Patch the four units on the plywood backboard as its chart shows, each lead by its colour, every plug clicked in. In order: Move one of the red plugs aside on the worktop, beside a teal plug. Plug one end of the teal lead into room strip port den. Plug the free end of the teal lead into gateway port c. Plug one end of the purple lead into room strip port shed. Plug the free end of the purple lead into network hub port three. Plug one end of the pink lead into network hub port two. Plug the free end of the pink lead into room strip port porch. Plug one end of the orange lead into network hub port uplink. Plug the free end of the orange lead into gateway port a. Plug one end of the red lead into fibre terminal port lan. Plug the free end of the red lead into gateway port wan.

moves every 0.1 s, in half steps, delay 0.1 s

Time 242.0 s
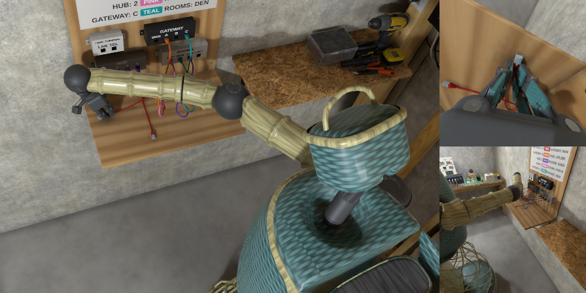C556 R442834504527594520450496587012e545773479

R502478409514516525500
R510480403511516525500e539488538
R521482403510516523500
R528484405509516522500
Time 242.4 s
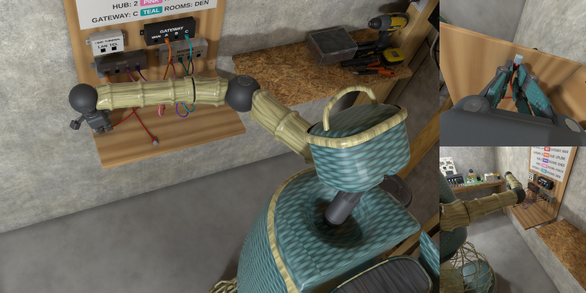C556 R443830485512595528462478590012e554773487

R531488405507514523500
R532486407507514523500
R534486406509514522500e511480512
R534486406509514522500e504474507
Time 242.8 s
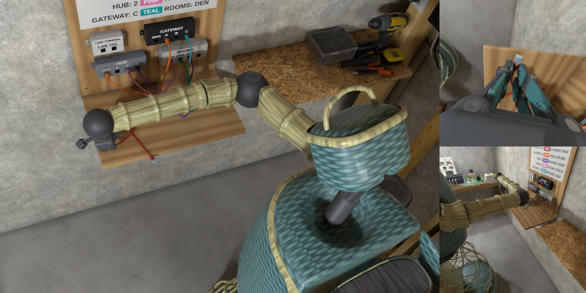C556 R450827464498594534477466591012e561774492

R532484407507514523500
R536478411504516526500
R538462426504520531500e505458509
R539440460504522537500e523446523
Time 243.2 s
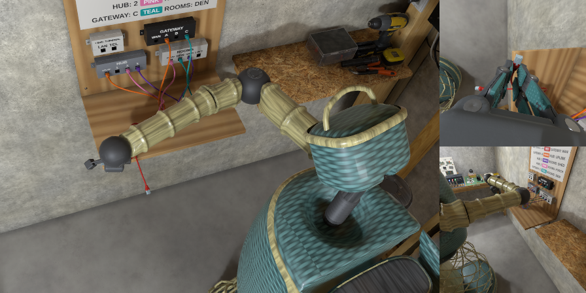C556 R457823444485590540495459591012e562771494

R541420495503524540500
R538414525501526540500
R530416543498524537500
R518420556495524534500
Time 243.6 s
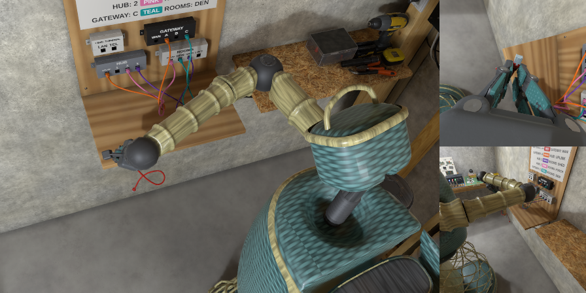C556 R466806444467582546524460588012e570761500

R508426568491526529500e554494530
R493440579489528523500e545508524
R481454587486528518500
R474462588486528515500
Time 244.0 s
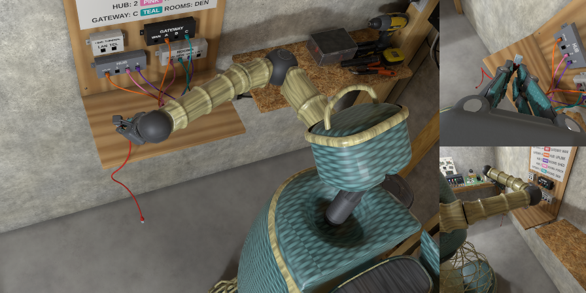C556 R466791460460578548548473584012e582761507

R471468588487528512500
R469464592485528508500
R467462592486530505500e492498497
R464462591487532504500
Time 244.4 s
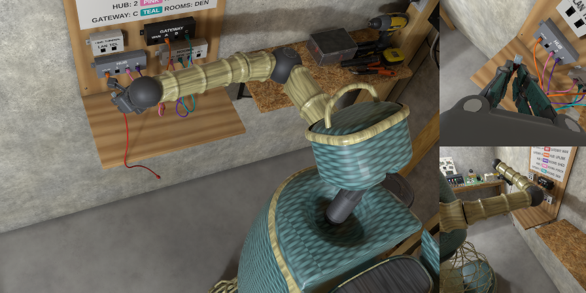C556 R460783480465581547567486573012e585760508

R461462594489532499500
R459460595490532498500
R459468593490532498500
R464492586493530501500e463490480
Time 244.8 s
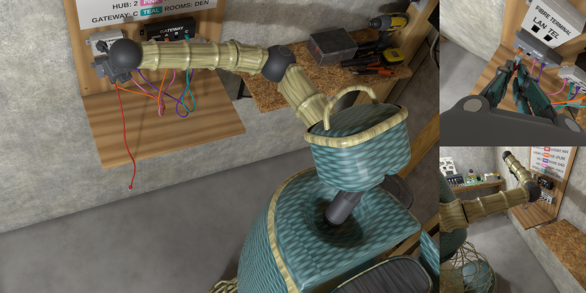C556 R452775501477586546583492556012e579756505

R468518572496526504500e468508483
R477546553500520506500e486524491
R487562533501514507500e495536497
R492564521501508507500
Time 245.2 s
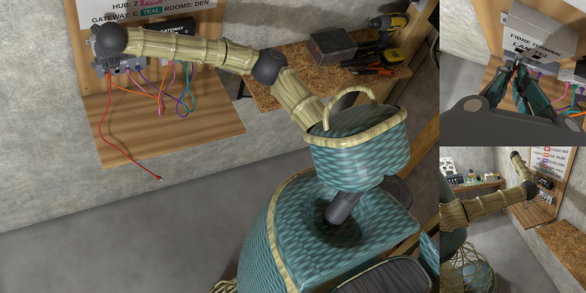C556 R446781515483587546592496540012e573756502

R494552514501506507500
R497532505
hold
R500498500
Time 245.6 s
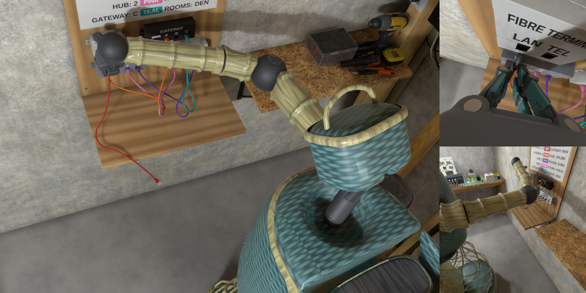C556 R445790518482586547593500537012e573763502

hold
hold
hold
hold
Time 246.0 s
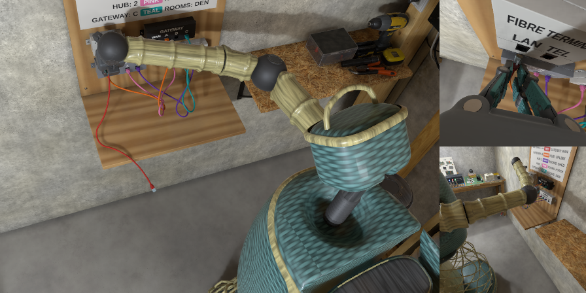C556 R445790518482586547593500537012e573763502

hold
hold
hold
hold
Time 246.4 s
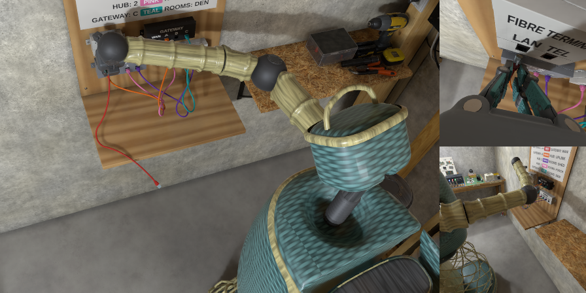C556 R445790518482586547593500537012e573763502

hold
hold
hold
hold
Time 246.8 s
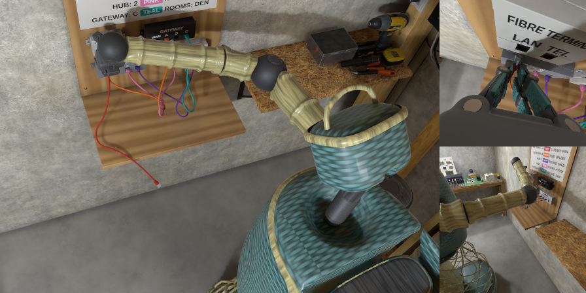C556 R445790518482586547593500537012e573763502

hold
hold
hold
R495494512
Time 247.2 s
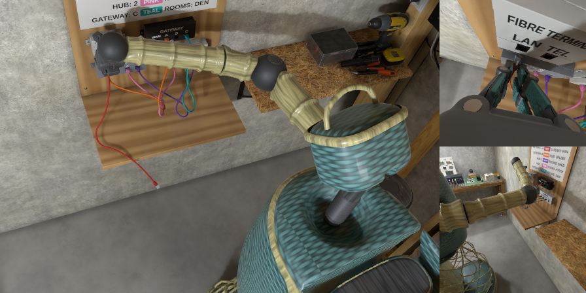C556 R445790518482586547593500537012e573763502

R492490524501500501500
R494488514505498503500
R500488500512498505500
R503490495519500507500
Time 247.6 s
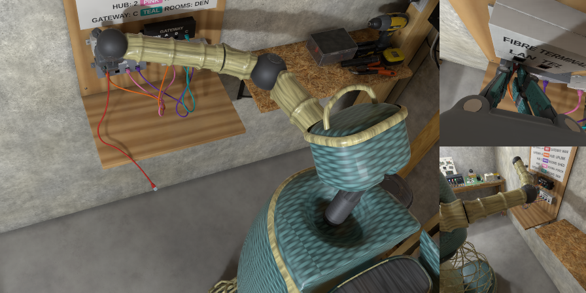C556 R444789521480585549593500538012e573762502

R503490492525500510500
R505490490532500515500
R505488490537500518500
R503490492541500519500
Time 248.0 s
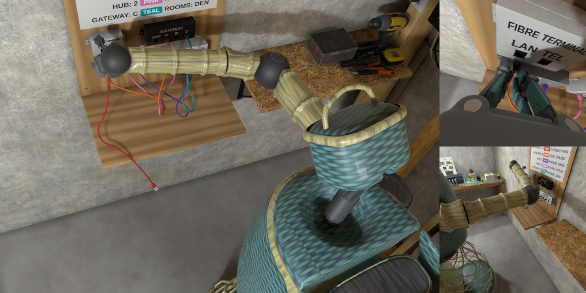C556 R444790521474572564593500538012e576762504

R503490495544500519500e515506508
R503490495544500519500
R503490495543500518500
R503490495540500518500
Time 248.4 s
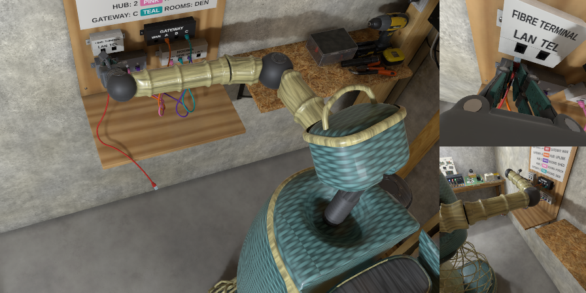C556 R444791521467546582593500538012e579764505

R500490494540500518500
R502488496536500516500
R502486496530500513500
R502484496526500511500
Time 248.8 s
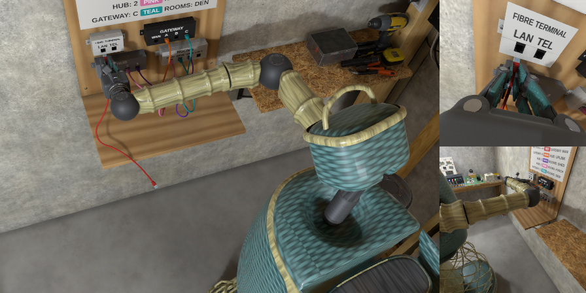C556 R444791521463521591593500538012e579764505

R502482496523500511500
R500484497516500509500
R500488497
R502496496504500502500
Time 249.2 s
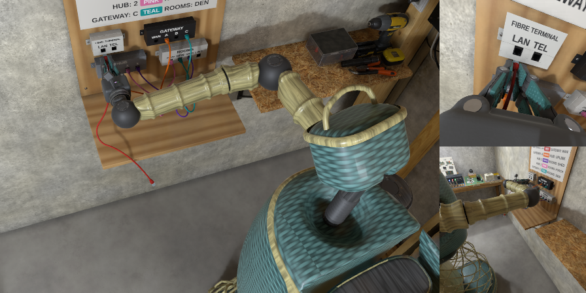C556 R444790521463508592593500537012e578765505

R505502490
R508508479
R512512471
R507510483
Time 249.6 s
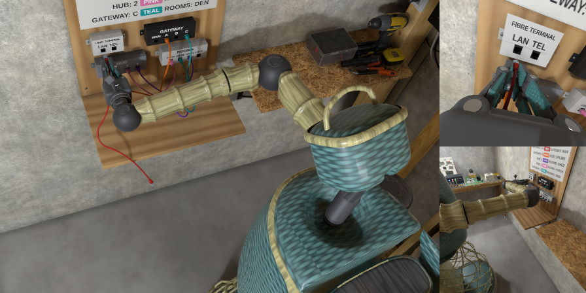C556 R445791518462506592593500538012e578765505

R502504496
hold
hold
hold
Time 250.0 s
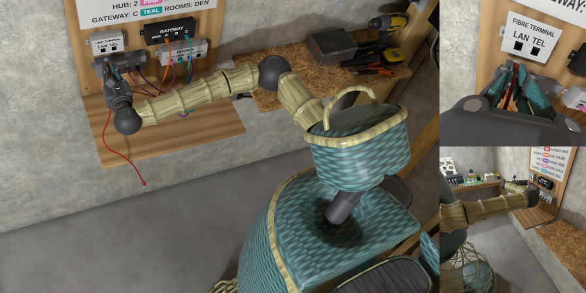C556 R446792516463506593593500537012e578766505

hold
hold
R500500500
hold
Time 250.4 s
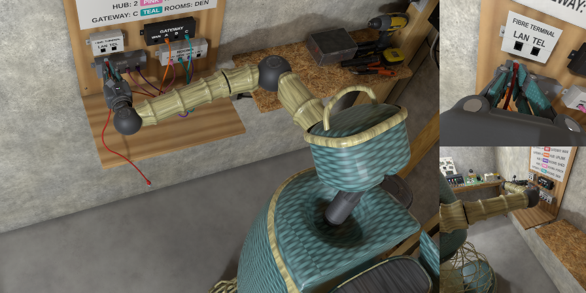C556 R446792516463506593593500537012e578766505

hold
hold
hold
hold
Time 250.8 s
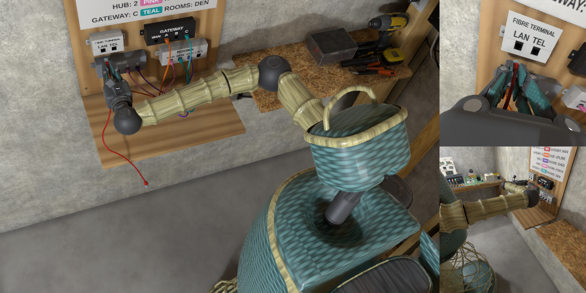C556 R446792516463506593593500537012e578766505

hold
hold
hold
hold
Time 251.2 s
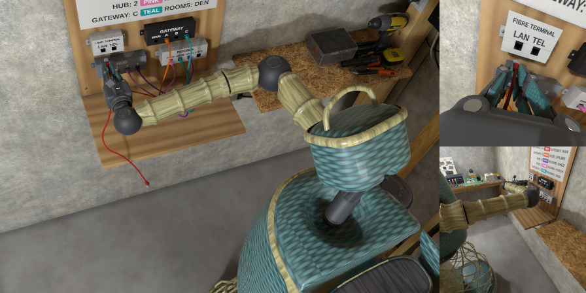C556 R446792516463506593593500537012e578766505

hold
hold
hold
hold
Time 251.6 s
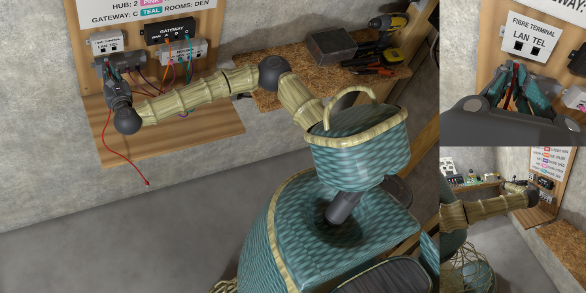C556 R446792516463506593593500537012e578766505

hold
hold
hold
hold
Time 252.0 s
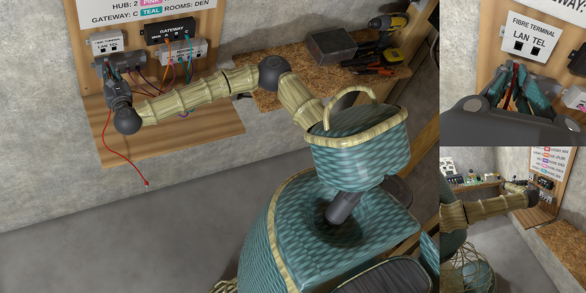C556 R446792516463506593593500537012e578766505

hold
hold
hold
hold
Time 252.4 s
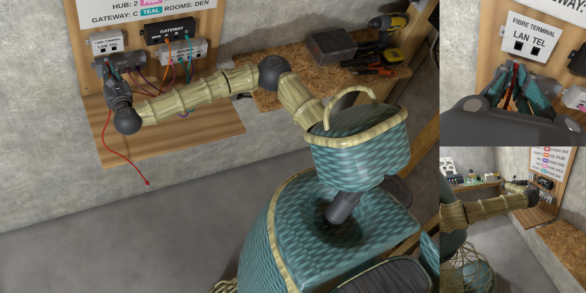C556 R446792516463506593593500537012e578766505

Re501524499
Re506548497
Re509552498
Re504542496
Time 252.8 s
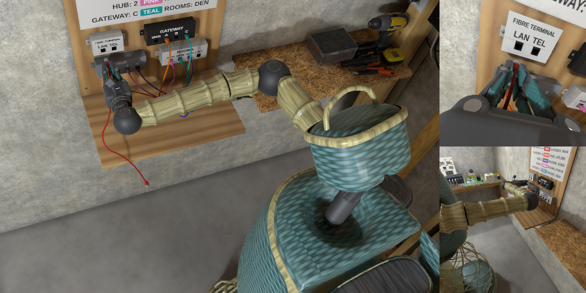C556 R445792516463507593593500537012e579771504

hold
hold
hold
hold
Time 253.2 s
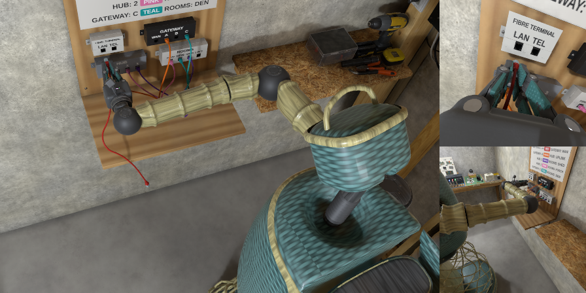C556 R445792516463506593593500537012e580776504

R506500489510498481500
R510498478519496459500
R508492476526494439500
R505486482532494425500
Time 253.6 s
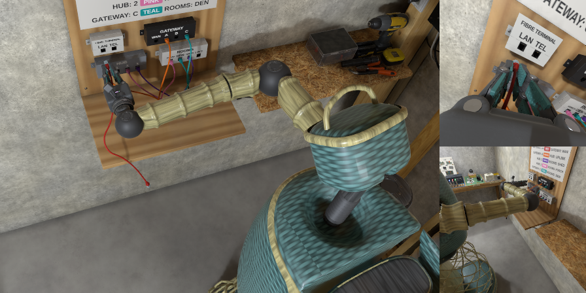C556 R447792513462505592590478538012e580772505

R503482489537494419500
R500480494539494417500
R499478499539494417500
R500478500540494416500
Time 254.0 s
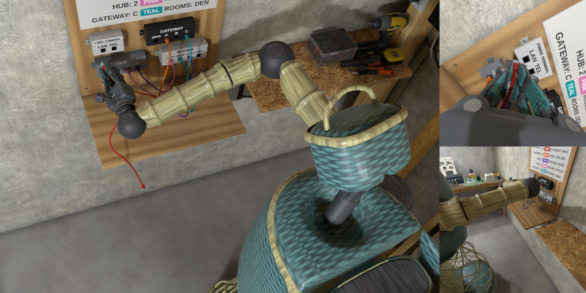C556 R447788511459503591556421527012e576751504

R500478497541494417500
R500478497541496417500
R499478499543498419500
R499478499543496419500e478406455
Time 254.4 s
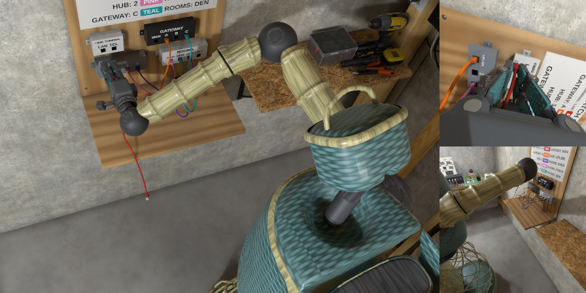C556 R448784511457500590504400502012e572727498

R500478497543498419500e480410451
R500478497544498420500
R499478496544498420500
R497478497544500420500
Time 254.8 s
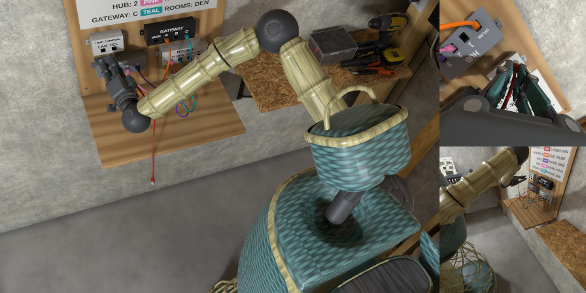C556 R448779511453497588441426467012e566707486

R499482501545500422500
R497488505544500426500e478452445
R497494508536500441500e491482478
R498498510525502459500e494490487
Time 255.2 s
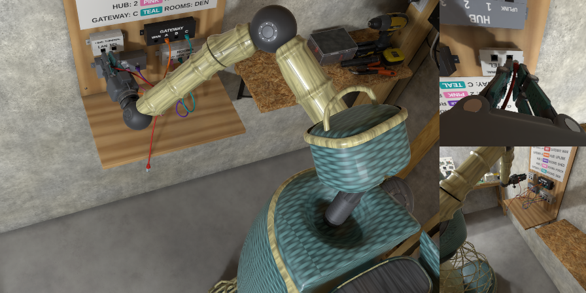C556 R447776512451496587414483451012e559692472

R500500506513500478500
R497498497
hold
hold
